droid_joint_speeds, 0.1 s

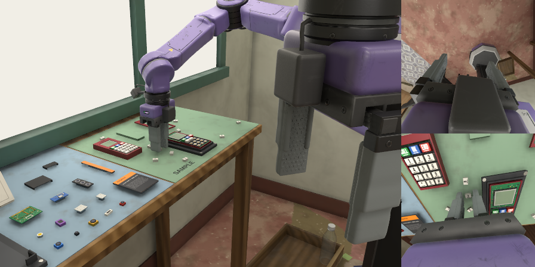R joints 116 66 45 107 72 79 62, 471 -343 18, 0 0 -100, -75 -66 0, 23. L joints 161 -14 -30 101 46 -82 -10, 462 362 275, 0 0 -100, 0 -100 0, 94. Torso joints 692. Base. Camera 640 590 432, -27 -89 -37, -96 29 1

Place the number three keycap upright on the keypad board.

[0.00, 0.00, 0.00, 0.00, 0.00, 0.00, 0.00, 0.89, 0.00, 0.00, 0.00, 0.00, 0.00, 0.00, 0.00, 0.00, 0.000, 0.000, 0.000, 0.00]
